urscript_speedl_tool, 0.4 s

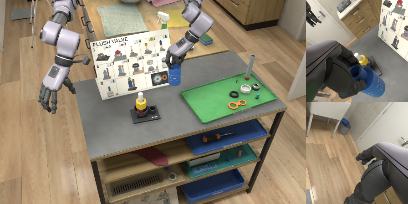R -338 758 817, 0 100 0, -52 0 -85, 96, tips 15 -12 123, 26 105 124, 5 106 125, -16 106 122, -40 102 103. L 102 805 1113, 0 100 0, 95 0 30, 23, tips 15 -30 123, 22 -69 125, 5 -67 124, -12 -43 56, -28 -40 50. Base. Camera 1916, 0 68 73, 100 0 0

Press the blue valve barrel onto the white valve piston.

speedl(in_tool([0.000, 0.000, 0.000, 0.00, 0.00, 0.00]), a=5) # right
rq_move(0) # right
set_thumb([0.000, 0.000, 0.000]) # right
set_index([0.000, 0.000, 0.000]) # right
set_middle([0.000, 0.000, 0.000]) # right
set_ring([0.000, 0.000, 0.000]) # right
set_little([0.000, 0.000, 0.000]) # right
speedl(in_tool([-0.037, -0.262, -0.025, 0.00, 0.00, 0.20]), a=5) # left
rq_move(233) # left
set_thumb([0.000, 0.000, 0.000]) # left
set_index([0.000, 0.000, 0.000]) # left
set_middle([0.000, 0.000, 0.000]) # left
set_ring([0.000, 0.000, 0.000]) # left
set_little([0.000, 0.000, 0.000]) # left
set_base([0.000, 0.000, 0.000])
